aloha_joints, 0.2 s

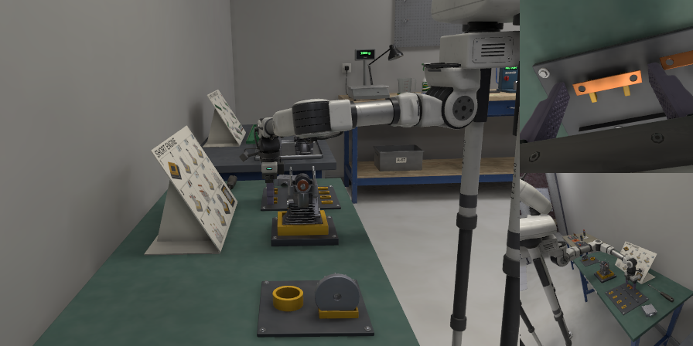R joints -19 90 101 95 92 78 103, 707 -256 845, 1 -1 -100, -1 -100 1, 82. Torso joints 668. Base. Camera 666 1247 1290, 5 -97 -23, -100 -4 -4
[-0.324, 1.564, 1.767, 1.665, 1.602, 1.369, 1.806, 0.75, 0.668, 0.000, 0.000, 0.000]

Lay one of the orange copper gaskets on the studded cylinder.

[-0.324, 1.565, 1.767, 1.666, 1.602, 1.369, 1.806, 0.72, 0.668, 0.000, 0.000, 0.000]
